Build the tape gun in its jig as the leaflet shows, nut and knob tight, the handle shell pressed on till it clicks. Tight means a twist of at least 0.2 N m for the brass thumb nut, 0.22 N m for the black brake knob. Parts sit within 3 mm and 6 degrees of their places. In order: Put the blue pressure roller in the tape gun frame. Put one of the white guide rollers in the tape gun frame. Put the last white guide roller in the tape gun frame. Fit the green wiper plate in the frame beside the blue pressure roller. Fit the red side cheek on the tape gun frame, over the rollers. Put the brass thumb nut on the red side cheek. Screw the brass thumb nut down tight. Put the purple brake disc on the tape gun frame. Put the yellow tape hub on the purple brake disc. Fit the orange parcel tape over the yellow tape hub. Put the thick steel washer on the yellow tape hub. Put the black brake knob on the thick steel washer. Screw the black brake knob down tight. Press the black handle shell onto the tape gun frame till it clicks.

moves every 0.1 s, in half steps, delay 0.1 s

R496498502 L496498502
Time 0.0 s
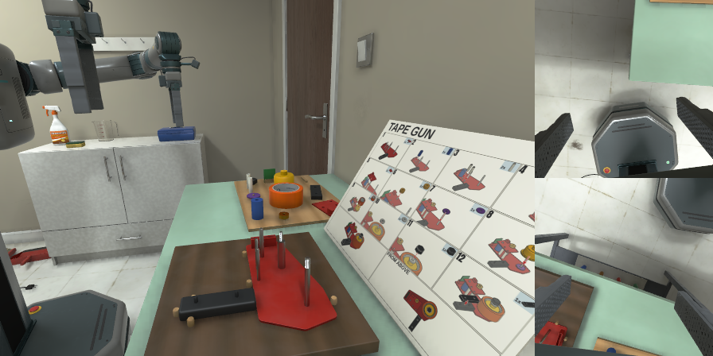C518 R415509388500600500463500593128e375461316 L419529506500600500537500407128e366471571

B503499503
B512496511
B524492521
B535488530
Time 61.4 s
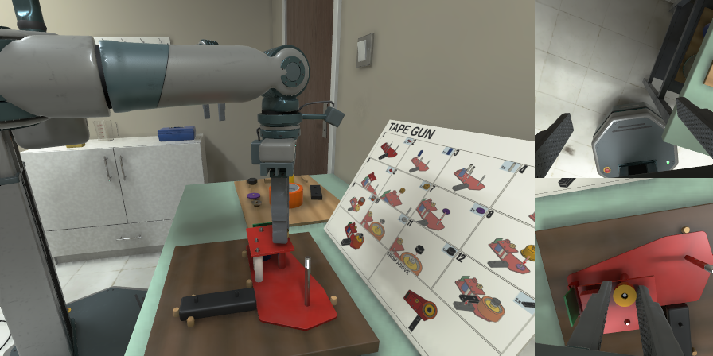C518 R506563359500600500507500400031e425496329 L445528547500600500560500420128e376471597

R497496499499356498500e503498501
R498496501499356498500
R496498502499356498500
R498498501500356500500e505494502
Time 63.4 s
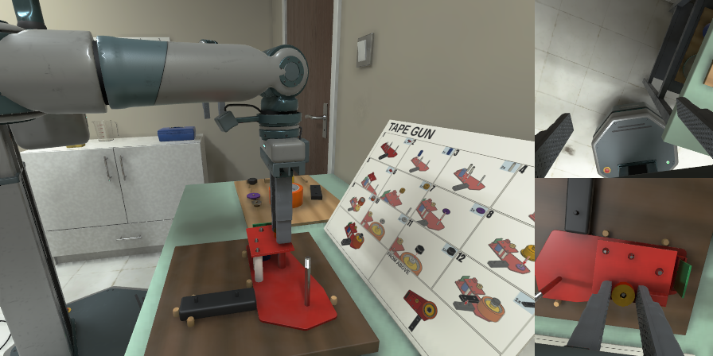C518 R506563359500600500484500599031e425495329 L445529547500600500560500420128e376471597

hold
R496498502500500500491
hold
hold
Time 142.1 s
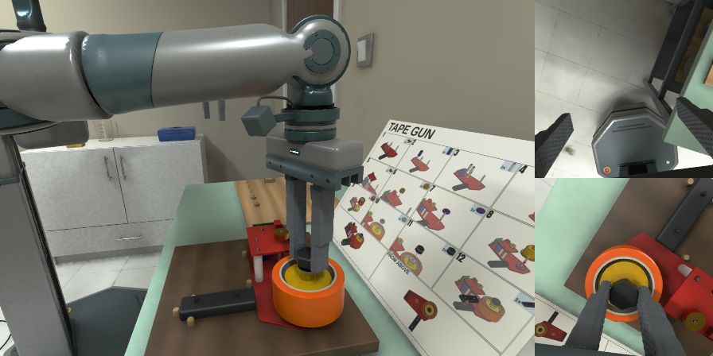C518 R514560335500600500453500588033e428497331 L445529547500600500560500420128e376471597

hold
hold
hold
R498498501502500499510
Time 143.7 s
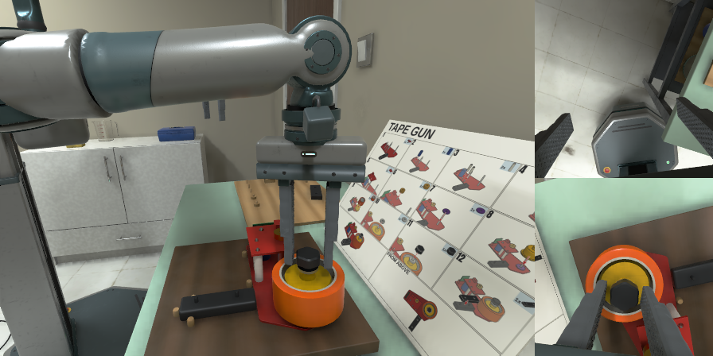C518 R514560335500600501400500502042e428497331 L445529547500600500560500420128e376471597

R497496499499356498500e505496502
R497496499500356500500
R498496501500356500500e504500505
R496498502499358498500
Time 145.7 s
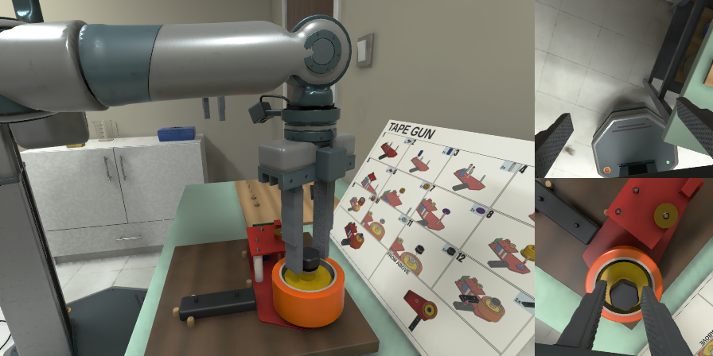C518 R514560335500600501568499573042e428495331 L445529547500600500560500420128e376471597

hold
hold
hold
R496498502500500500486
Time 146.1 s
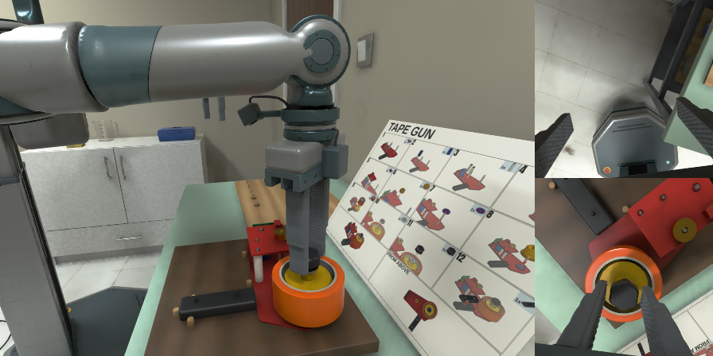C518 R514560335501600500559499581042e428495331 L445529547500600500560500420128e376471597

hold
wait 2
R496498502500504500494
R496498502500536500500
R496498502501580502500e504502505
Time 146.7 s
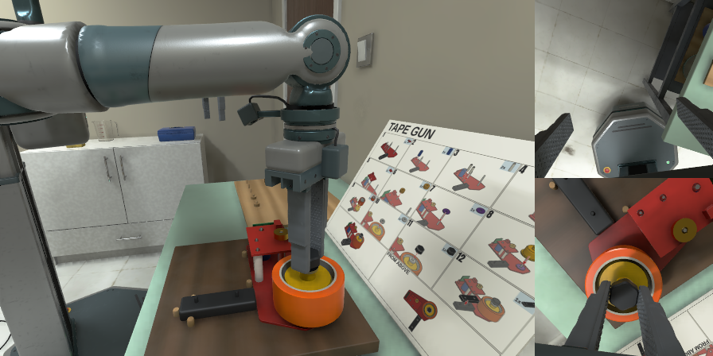C518 R514560335501600500560499580033e428495331 L445529547500600500560500420128e376471597

R496498502501616502500
R496498502501634502500
R496498502501640502500e504502505
R498498501500642500500
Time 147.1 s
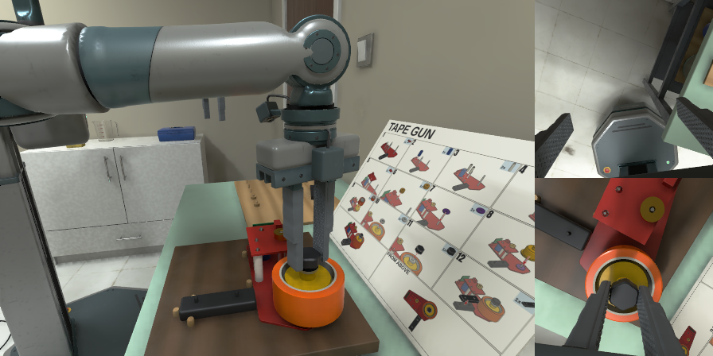C518 R514560335500600500595499530033e428495331 L445529547500600500560500420128e376471597

R498498501500642500500
R498498501500644500500e506500504
R498498501503644501500
R498498501503644501500
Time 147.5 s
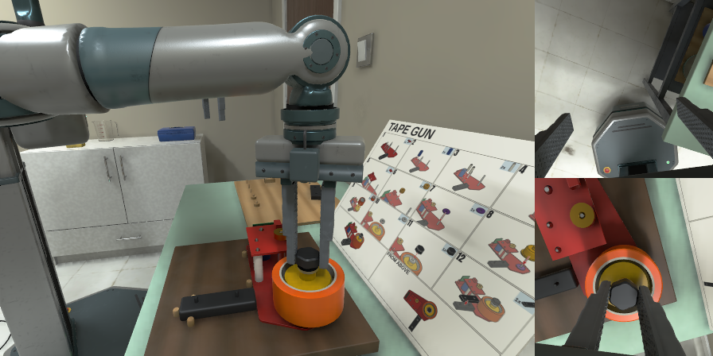C518 R514560335501600500588499452033e428496331 L445529547500600500560500420128e376471597

R498498501502642499500e508498503
R498498501500642500500
R498498501500642500500e509504505
R498498501502644499500
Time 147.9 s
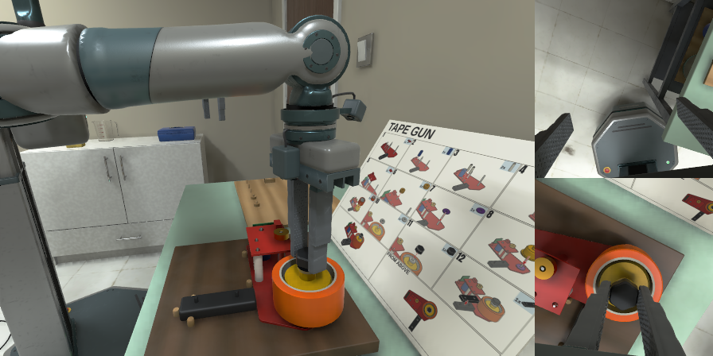C518 R514560335500600500527500404033e428496331 L445528547500600500560500420128e376471597

R498498501502644499500
R498498501502644499500e508500503
R498498501502644499500
R498498501502644499500e504504503
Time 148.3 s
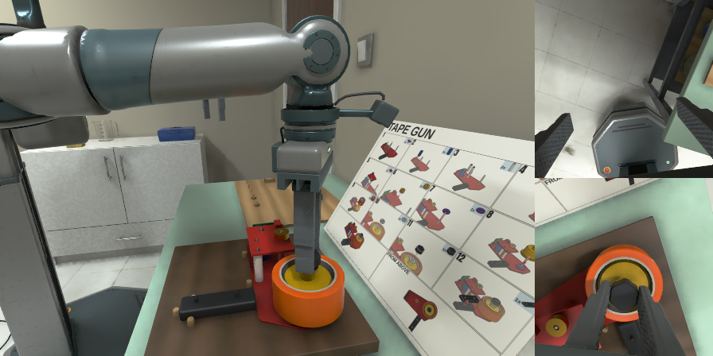C518 R514560335500600500449500414033e428496331 L445529547500600500560500420128e376471597

R498498501502642499500
R498498501502642499500e504504503
R498498501502642499500
R498498501502644499500e504504503
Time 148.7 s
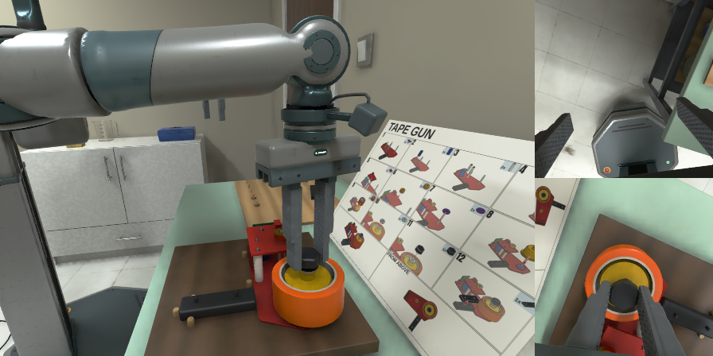C518 R514560335500600500403500477033e428497331 L445529547500600500560500420128e376471597

R497498499500644500500
R497498499500644500500e506504504
R497498499500644500500
R498498501500640500500
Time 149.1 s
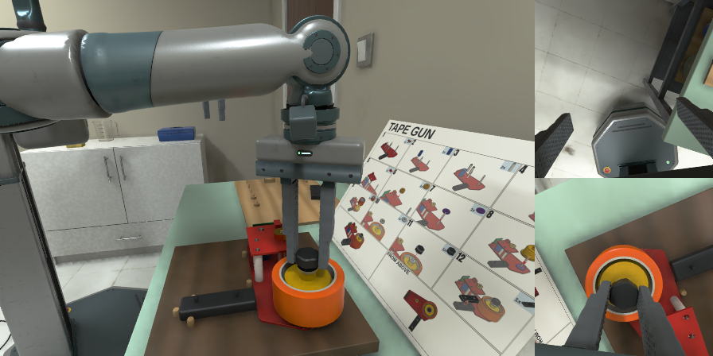C518 R514560335501600500416500554033e428497331 L445529547500600500560500420128e376471597

R498498501500606500500e509502505
R498500501501564502500
hold
hold
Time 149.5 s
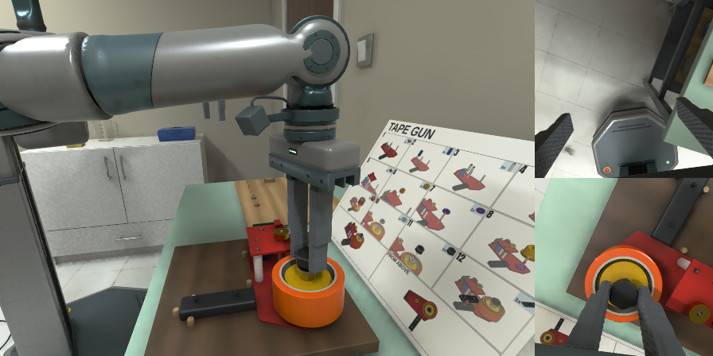C518 R514560335500600500457500590033e428498331 L445528547500600500560500420128e376471597

R497500499502502499500
hold
hold
R498498501500500500500
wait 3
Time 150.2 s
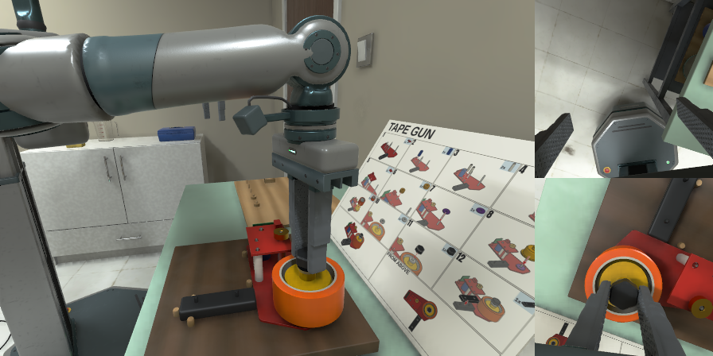C518 R514560335500600500460500592033e428498331 L445529547500600500560500420128e376471597

R498498501500500500510
R497498499500500500509
hold
R496496500500498500500
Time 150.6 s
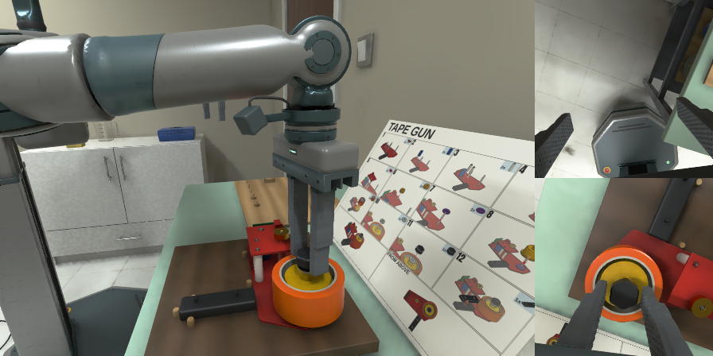C518 R514561335500600500460500592042e428498331 L445529547500600500560500420128e376471597

R496496502500488500500
R496498502502452499500
R496498502502412499500
R497498499500384500500e504498503
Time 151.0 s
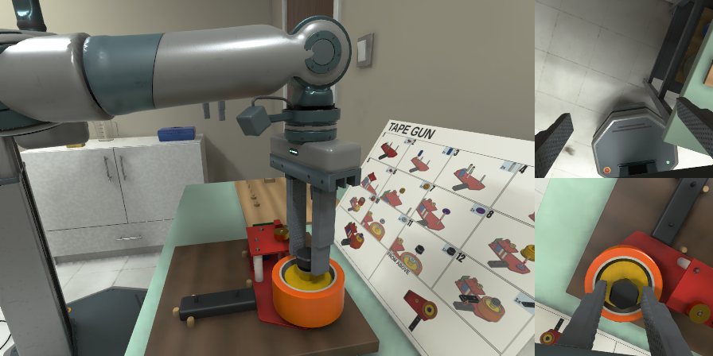C518 R514561335500600501441500581042e428497331 L445529547500600500560500420128e376471597

R498498501499372498500
R497498499499368498500
R496496502500366500500e504496503
R496496500500364500500
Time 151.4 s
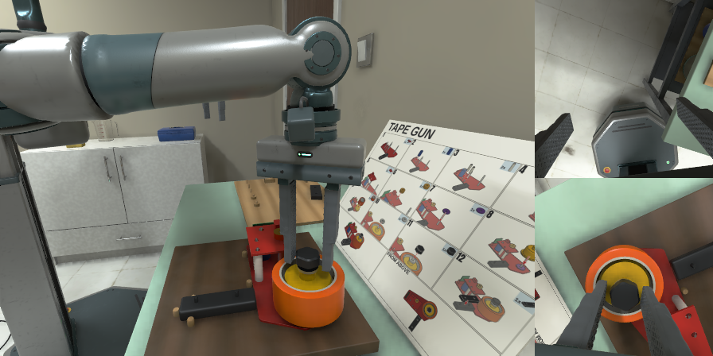C518 R514561335500600501402500521042e428497331 L445529547500600500560500420128e376471597

R496496502500364500500
R498498501499364498500e503494501
R498498501499366498500
R498496501499366498500e501500502
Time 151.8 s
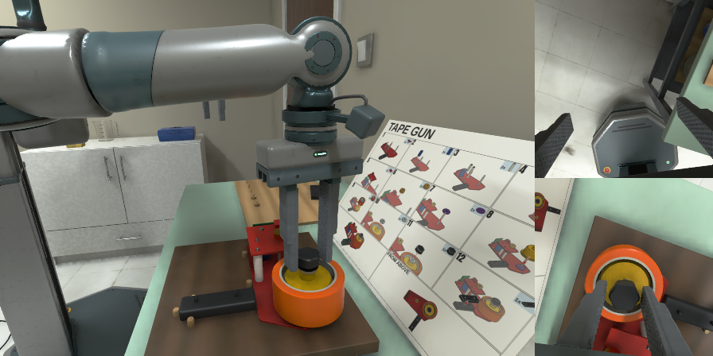C518 R514561335500600500415500448042e428496331 L445529547500600500560500420128e376471597

R496496500500366500500
R496496500500364500500
R496498500500364500500e508496503
R498496501499364498500
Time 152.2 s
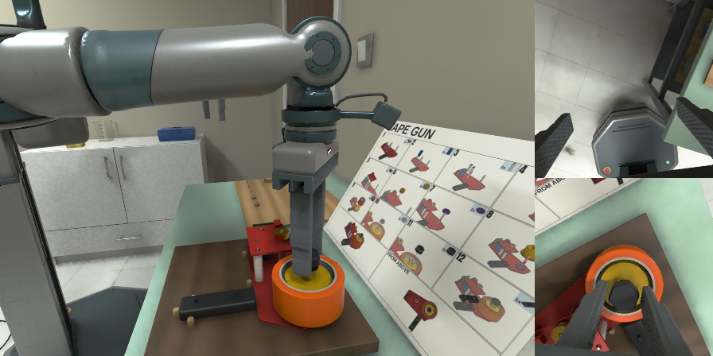C518 R514561335500600500474500403042e428496331 L445529547500600500560500420128e376471597

R498496501499366498500
R498496501500366500500e506496504
R496498500500366500500
R498498501500364500500
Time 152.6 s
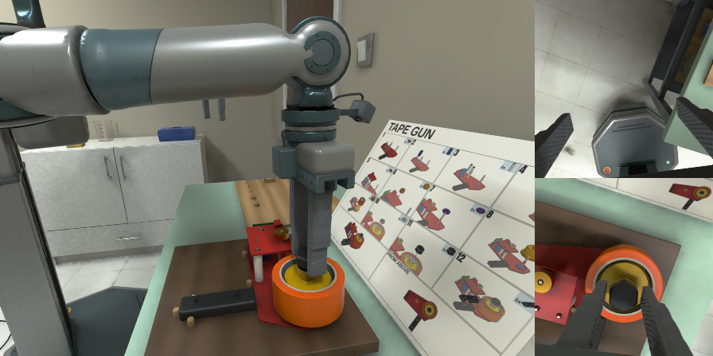C518 R514561335500600500548500412042e428496331 L445529547500600500560500420128e376471597

R496498502500364500500e504498503
R498496501500364500500
R498496501500374500500
R497496499500412500500
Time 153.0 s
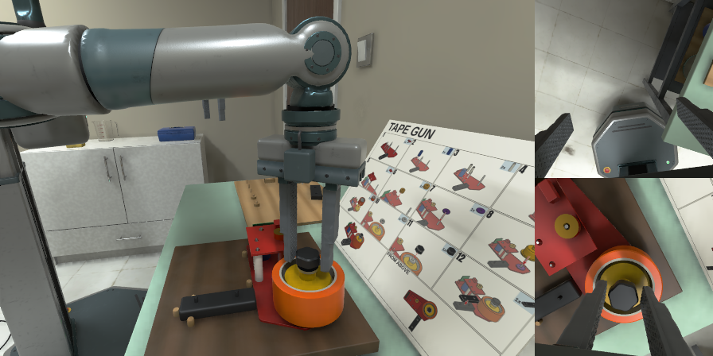C518 R514561335500600500595500469042e428495331 L445529547500600500560500420128e376471597

R496496502500452500500
hold
hold
hold
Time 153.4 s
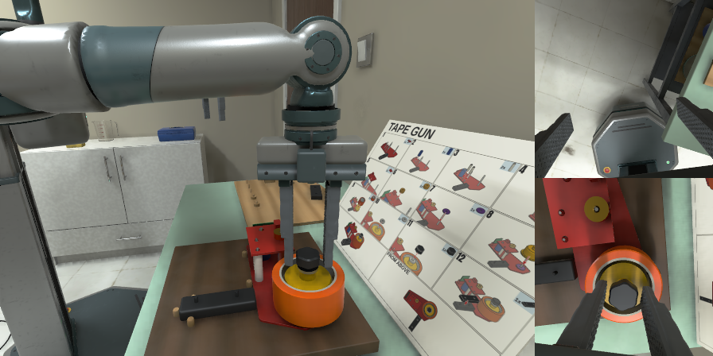C518 R514561335500600500599500490042e428495331 L445529547500600500560500420128e376471597

R497498499500500500480
hold
hold
hold
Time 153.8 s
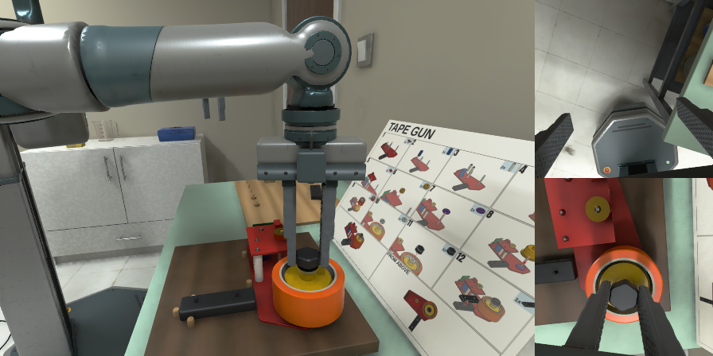C518 R514561335500600500599500490033e428495331 L445529547500600500560500420128e376471597

hold
R497498499500526500500e506506504
R498498501500568500500
R498498501500606500500
R498498501500626500500e506502504
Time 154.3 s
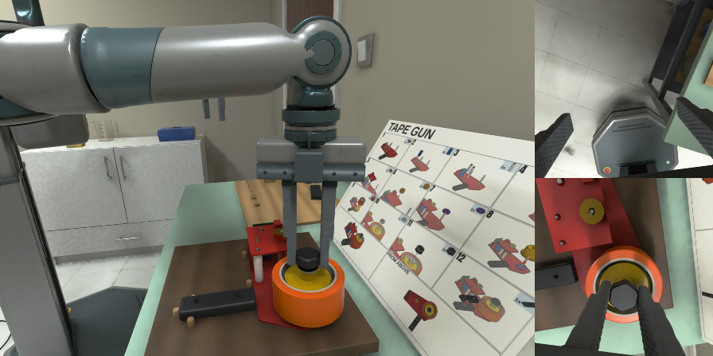C518 R514561335500600500595500470033e428495331 L445529547500600500560500420128e376471597

R497498499500632500500
R497498499500634500500
R497498499500636500500e508498503
R497498499500636500500
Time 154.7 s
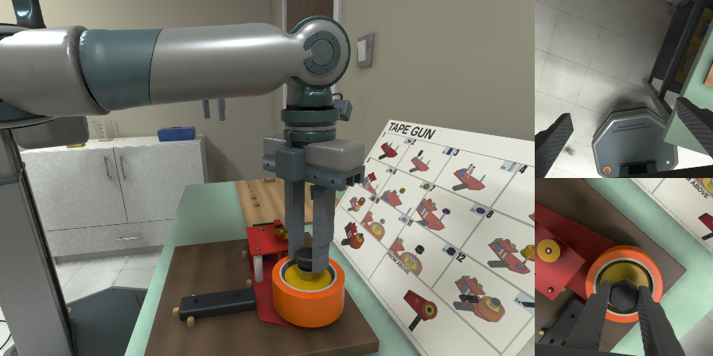C518 R514561335501600500550500413033e428496331 L445529547500600500560500420128e376471597

R498498501501636502500e507504505
R498498501501636502500
R498498501501638502500
R498498501500638500500e504500503
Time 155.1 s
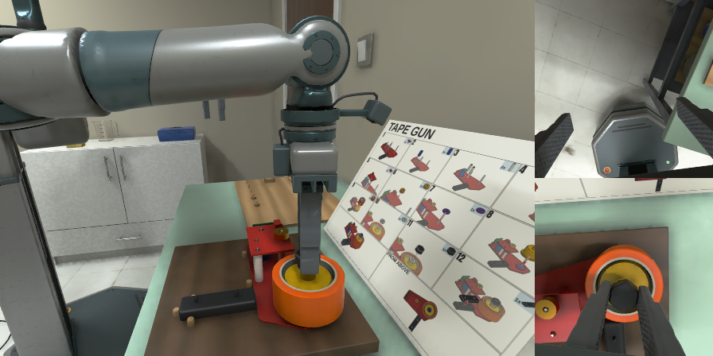C518 R514561335500600500476501403033e428496331 L445528547500600500560500420128e376471597

R498498501500638500500
R498498501500636500500
R498498501501636502500e504504505
R498500501501638502500
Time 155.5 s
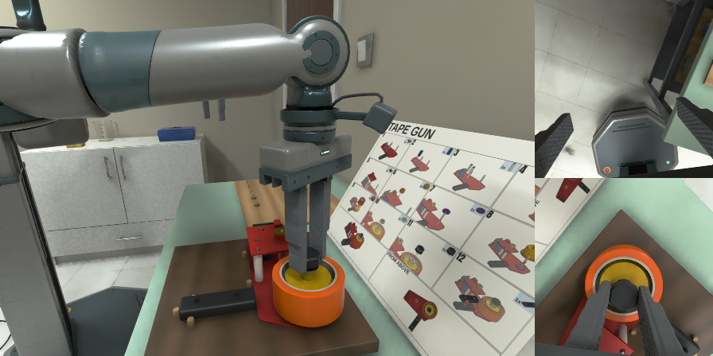C518 R514561335501600501416501447033e428497331 L445529547500600500560500420128e376471597

R498500501501638502500
R498500501501638502500e509498505
R498500501501612502500
R498500501501572502500
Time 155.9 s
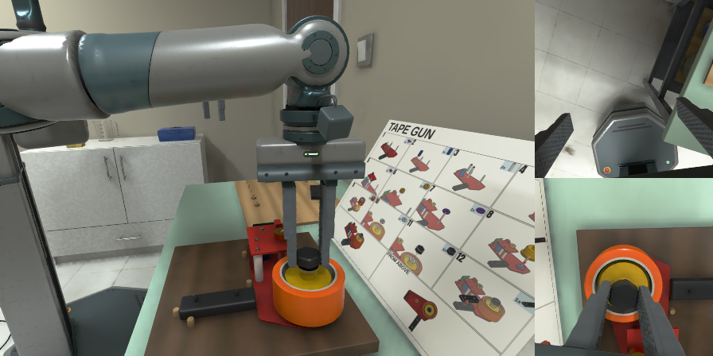C518 R514561335501600501402501519034e428497331 L445528547500600500560500420128e376471597

hold
hold
hold
hold
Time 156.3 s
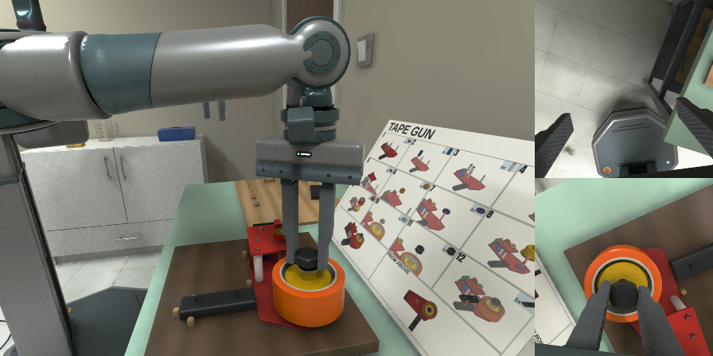C518 R514561335500600501408500539032e428497331 L445529547500600500560500420128e376471597

R498498501500502500510
R497496499500500500500
R496486500
R496474500
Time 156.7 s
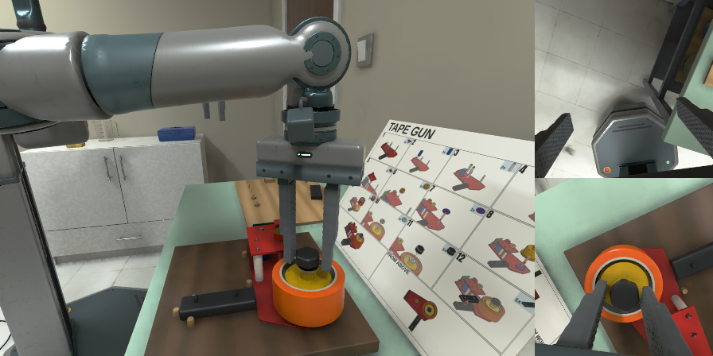C518 R514561335500600501408500539042e428497331 L445529547500600500560500420128e376471597

R496464500
R495458504
R500458524500498500500
R506464550500496500500
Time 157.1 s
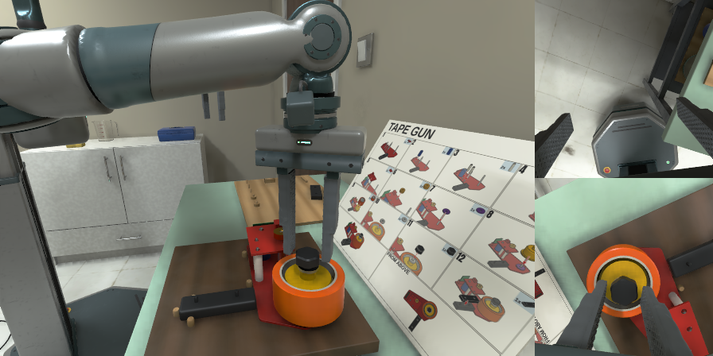C518 R514555335500600501408500539042e428496331 L445529547500600500560500420128e376471597

R515474586500494500500e530486517
R520484617500492500500
R525494636500490500500
R527500644500490500500
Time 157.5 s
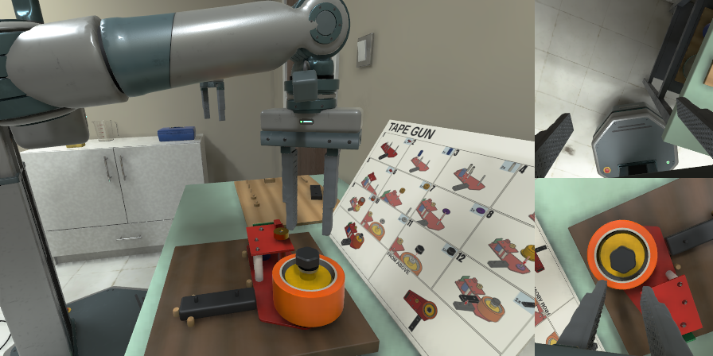C518 R517552349500600500407500536042e434493334 L445529547500600500560500420128e376471597

R523504646502490499500
R523508646502492499510
R523510646502492499500
R526514647500492500500
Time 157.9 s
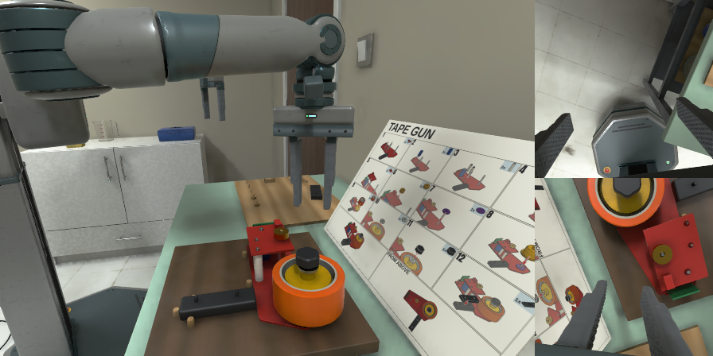C518 R521553373501600500405501531052e443487341 L445529547500600500560500420128e376471597

R526516647502490499500
R526516647502490499500
R525518645502490499500
R524520644502490499500
